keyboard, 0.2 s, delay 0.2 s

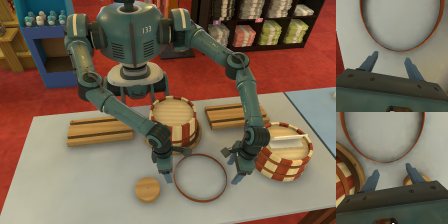R 15 787 484, 17 98 0, -1 0 -100, 74. L 255 788 480, -18 98 -1, 1 1 100, 74. Base. Camera 830, 1 70 71, 100 -1 0

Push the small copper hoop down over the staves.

R> d4 f13 w1 L> a3 f13
